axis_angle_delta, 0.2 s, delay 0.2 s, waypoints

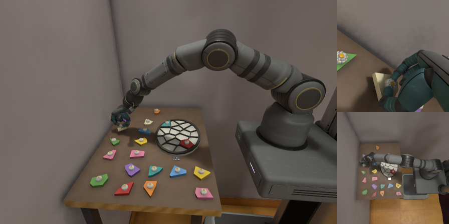R 658 -109 880, 0 0 -100, 98 -21 0, 6, tips 15 25 90, 15 50 92, 6 37 59. Base. Camera 383 513 1289, 9 -88 -47, -99 -10 -1

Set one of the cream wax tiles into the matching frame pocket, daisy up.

position: -8.9 1.5 2.1; rotation: 0.12 0.20 0.97 0.5; gripper: 0.3; thumb: 0.0 0.2 -0.1; index: 0.1 -0.3 -0.1; middle: 0.0 0.0 -0.1
base: 0.0 0.0 0.1
